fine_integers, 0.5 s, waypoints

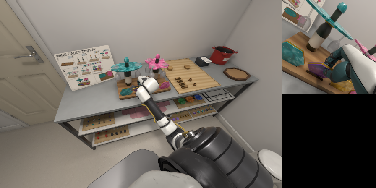R 525 -368 114, 31 -11 -94, 89 -31 33, 3, tips 16 37 124, 25 54 126, 7 55 126, -10 43 56, -22 42 51. Base. Head -35 45. Camera 83 -51 622, 54 -40 -74, -57 -82 3
52478,-36813,11397,23308,16472,2742,275,1566,3686,12420,2478,5446,12585,719,5476,12553,-990,4311,5610,-2178,4181,5071,0,0,0,-6076,7844

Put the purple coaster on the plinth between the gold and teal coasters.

52692,-37034,11409,23313,16472,2743,0,1815,5461,11732,2186,4560,12191,594,4576,12116,-1006,4303,5593,-2141,4182,5065,-1,-5,3,-6072,7845
